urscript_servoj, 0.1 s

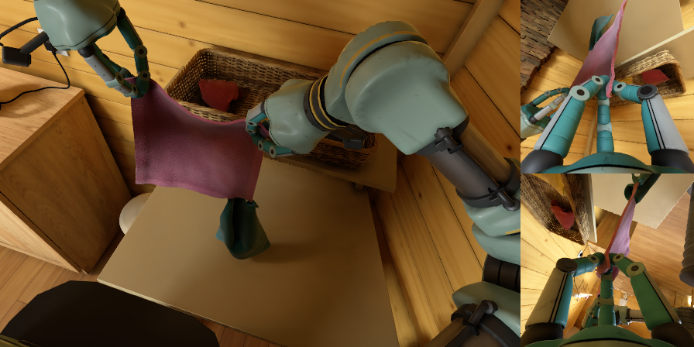R joints 101 45 -60 117 133 -98 -52, 454 -96 537, 32 55 -77, -92 37 -12, 0, tips 0 -12 146, 5 3 149, -4 1 148. L joints 113 34 -65 102 154 -121 20, 443 93 583, 21 -36 -91, 20 93 -32, 2, tips 0 9 144, 10 3 149, 5 -5 145. Torso joints 423. Base. Camera 118 -174 874, 60 13 -79, 29 -95 7
servoj([1.7617, 0.7811, -1.0445, 2.0401, 2.3202, -1.7078, -0.9097]) # right
rq_move(255) # right
set_thumb([0.000, -0.012, 0.146]) # right
set_index([0.005, 0.003, 0.149]) # right
set_middle([-0.004, 0.001, 0.148]) # right
servoj([1.9752, 0.6021, -1.1262, 1.7830, 2.6848, -2.1156, 0.3513]) # left
rq_move(252) # left
set_thumb([0.000, 0.009, 0.144]) # left
set_index([0.010, 0.003, 0.149]) # left
set_middle([0.005, -0.005, 0.145]) # left
set_torso([0.423])
set_base([0.000, 0.000, 0.0000])

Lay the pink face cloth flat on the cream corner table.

servoj([1.7743, 0.7847, -1.0480, 2.0407, 2.3521, -1.7285, -0.9289]) # right
rq_move(152) # right
set_thumb([0.000, 0.022, 0.121]) # right
set_index([-0.038, -0.022, 0.099]) # right
set_middle([0.038, -0.022, 0.099]) # right
servoj([1.9497, 0.5993, -1.0903, 1.8100, 2.6805, -2.1356, 0.2632]) # left
rq_move(155) # left
set_thumb([0.000, -0.020, 0.123]) # left
set_index([-0.038, 0.022, 0.099]) # left
set_middle([0.037, 0.022, 0.102]) # left
set_base([0.000, 0.000, -0.0003])
